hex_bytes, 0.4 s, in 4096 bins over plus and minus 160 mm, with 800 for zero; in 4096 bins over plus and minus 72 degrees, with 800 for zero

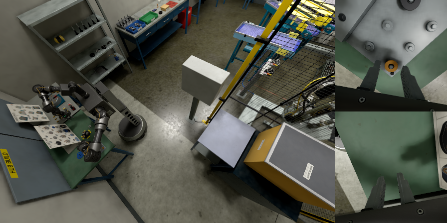R -1382 1269 555, 0 100 0, -65 0 -76, 24. L -915 1353 185, 0 100 0, 17 0 98, 40. Base. Camera 2245, -8 90 43, 100 9 0

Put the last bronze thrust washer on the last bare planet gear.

800800800800800800C887F97FF840800800800A3F800800800
